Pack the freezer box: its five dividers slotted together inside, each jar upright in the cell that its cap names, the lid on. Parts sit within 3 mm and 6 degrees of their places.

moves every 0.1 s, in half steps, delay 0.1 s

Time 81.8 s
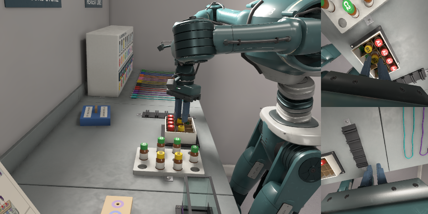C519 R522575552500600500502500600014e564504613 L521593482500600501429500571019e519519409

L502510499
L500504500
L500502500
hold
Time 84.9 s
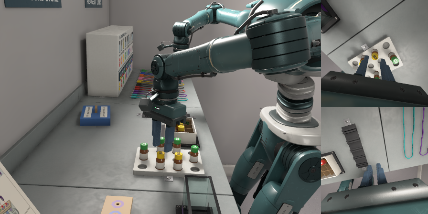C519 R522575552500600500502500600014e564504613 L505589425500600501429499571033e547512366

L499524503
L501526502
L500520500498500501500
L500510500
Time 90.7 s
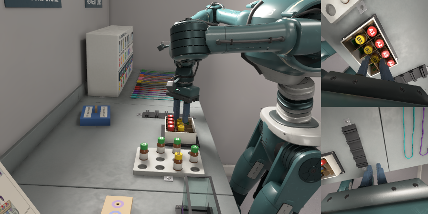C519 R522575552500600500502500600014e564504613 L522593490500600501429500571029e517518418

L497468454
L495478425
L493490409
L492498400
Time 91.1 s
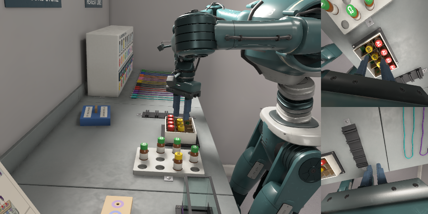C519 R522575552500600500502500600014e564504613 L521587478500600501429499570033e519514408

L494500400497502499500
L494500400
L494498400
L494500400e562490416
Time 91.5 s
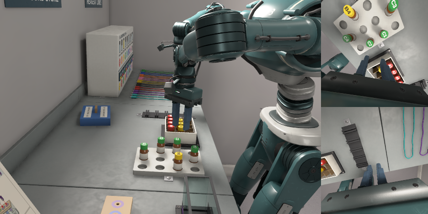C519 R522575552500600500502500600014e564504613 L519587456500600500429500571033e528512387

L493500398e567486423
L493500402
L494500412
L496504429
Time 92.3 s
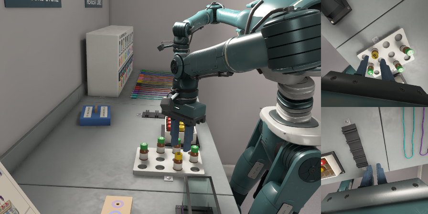C519 R522575552500600500502500600014e564504613 L517589425500600500429500571033e552511363

hold
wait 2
L498514501
L498526501
L498528501
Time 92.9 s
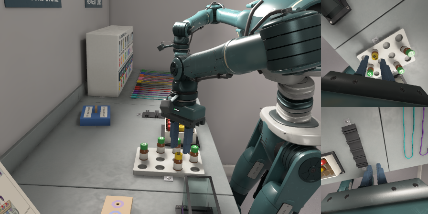C519 R522575552500600500502500600014e564504613 L517591425500600500429500571033e551511363

L498522501
L500512500
hold
hold
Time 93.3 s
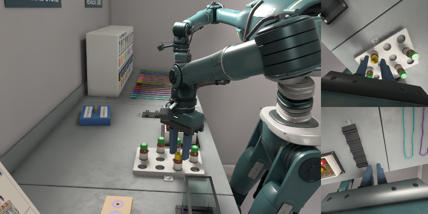C519 R522575552500600500502500600014e564504613 L517594425500600500429500571033e550513364

L500500500501502502466
hold
L500500500500500500500
hold
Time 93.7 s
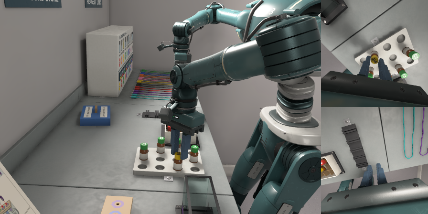C519 R522575552500600500502500600014e564504613 L517594425499600500430500571021e551513364

hold
hold
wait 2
L500480500
L500456500
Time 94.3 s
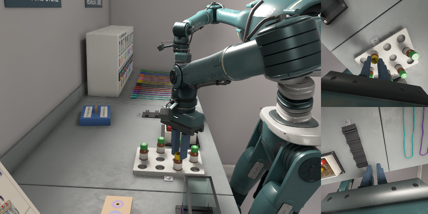C519 R522575552500600500502500600014e564504613 L517594425500600500430500571019e550513364

L500430504
L499418515
L502438551e468468523
L505472586e434476551
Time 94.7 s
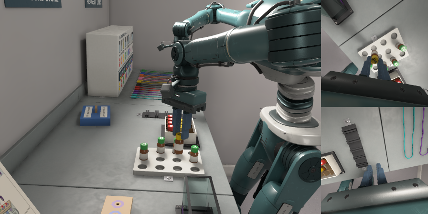C519 R522575552500600500502500600014e564504613 L517578430499600500430499571019e549507365

L507494604e418488572
L507500609
L506502607
L506504607
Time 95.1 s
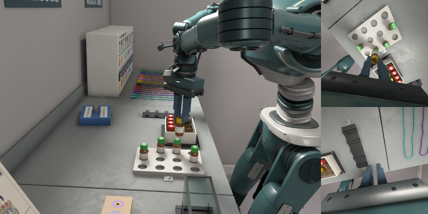C519 R522575552500600500502500600014e564505613 L518577451500600499430500571019e536505377

L506504607
L507502609
L507502609e458498604
L507504604503498501500e468502602
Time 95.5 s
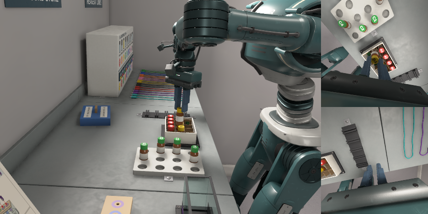C519 R522575552500600500502500600014e564504613 L520578477500600500430501571019e520506405

L505502597
L505502586
L503502563500500500500
L502500540
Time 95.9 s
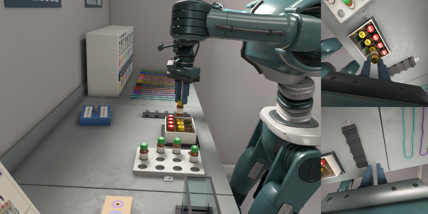C519 R522575552500600500502500600014e563504613 L521578495500600500429500570019e517508419

L500500517
hold
hold
hold
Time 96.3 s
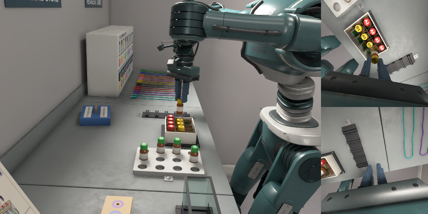C519 R522575552500600500502500600014e564504613 L521579498500600500429500570019e517508425

hold
L502514499
L502530499
L501542497
L501546497501502502500
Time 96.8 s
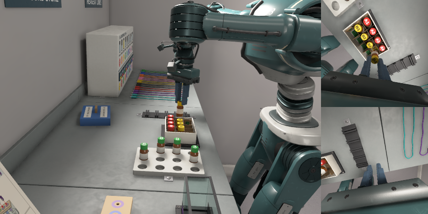C519 R522575552500600500502500600014e564504613 L521583498500600500429500570019e517511425

L500546500
L500544500
L500534500
L500524500
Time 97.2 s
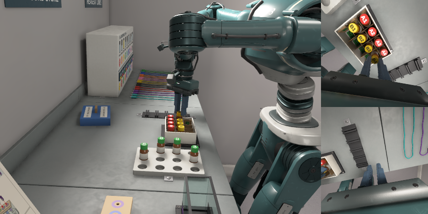C519 R522575552500600500502500600014e564504613 L522593498499600500429499571019e517516426

hold
hold
hold
L502500499500500500510
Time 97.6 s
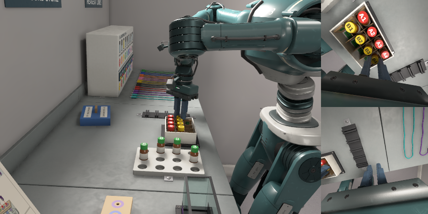C519 R522575552500600500502500600014e564504613 L521595498499600500429499571019e517517426

hold
L500500500
hold
L500492500
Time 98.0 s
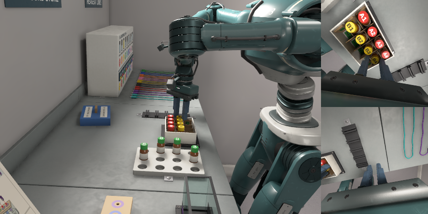C519 R522575552500600500502500600014e564504613 L522595498499600500429499571029e517517426

L500474500
L494464483500500500504
L484468453
L476480426
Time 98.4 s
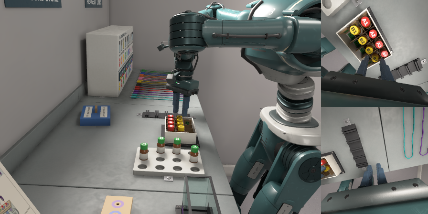C519 R522575552500600500502500600014e564504613 L520589493499600500430499571033e517513421

L470492411
L469498407499500498500
L469500407
L469500407e531486418
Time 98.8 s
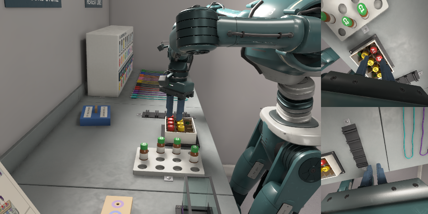C519 R522575552500600500502500600014e564504613 L514587476499600501429499571033e520512406

L468500405e535488423
L471500413e536492431
L474500420
L478504438
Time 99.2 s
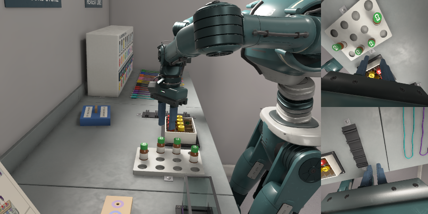C519 R522575552500600500502500600014e564504613 L508587456500600501430499571033e527509389

L486508463
L494508483
L498504494
hold
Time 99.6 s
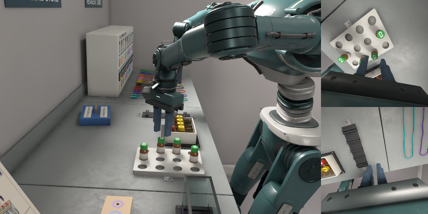C519 R522575552500600500502500600014e564504613 L505589448499600500429499571033e531510382

hold
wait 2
L501514502
L501526502499500498500
L502528499
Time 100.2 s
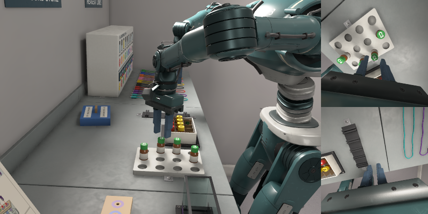C519 R522575552500600500502500600014e564504613 L505592449500600500429500571033e531511383

L500522500
L500512500
hold
hold
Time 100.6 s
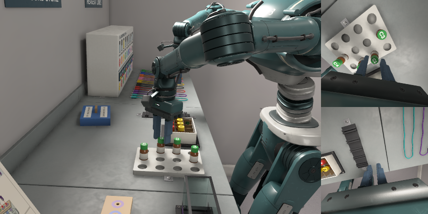C519 R522575552500600500502500600014e564504613 L505595449500600500429500571033e530513383

L500500500500500500466
hold
hold
hold
hold
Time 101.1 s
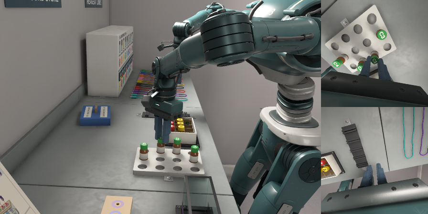C519 R522575552500600500502500600014e564504613 L505595449500600500429500571020e530513383

hold
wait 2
L500480500
L500458500
L503432501
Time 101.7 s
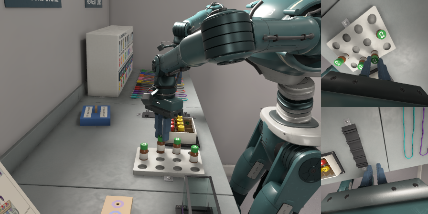C519 R522575552500600500502500600014e564504613 L505590449500600500429500571019e531511383

L509420507
L532440533e494464513
L554472559
L568492572500500500500
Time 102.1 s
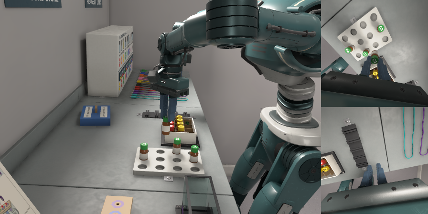C519 R522575552500600500502500600014e564505613 L512578455500600500430500571019e530504385

L571500574
L569506568
L559506559
L542504544
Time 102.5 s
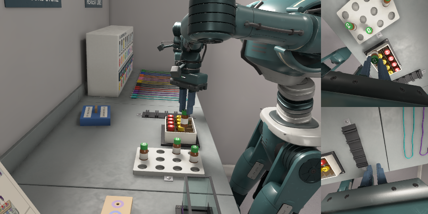C519 R522575552500600500502500600014e564505613 L526578470500600500429500571019e523505398

L525502527
L511500511
hold
L500500500
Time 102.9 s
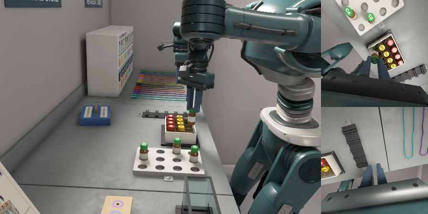C519 R522575552500600500502500600014e564505613 L530579474500600500429500571019e521505401

L500500500
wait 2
L498514501
L498530501501498502500
L500542500
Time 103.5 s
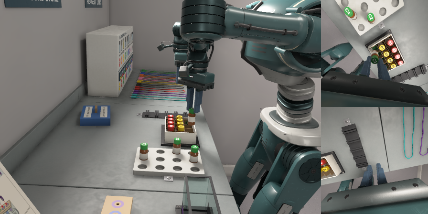C519 R522575552500600500502500600014e564505613 L530580474500600500429500571019e521506402

L500548500
L498548501
L498542501e495516510
L500532500e498512507
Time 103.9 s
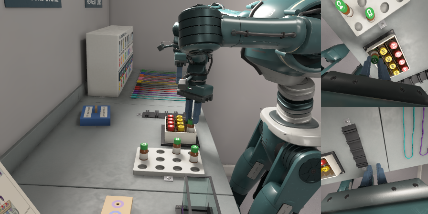C519 R522575552500600500502500600014e564505613 L529590474499600500429499570019e521512403

L500522500
L500512500
hold
L500500500
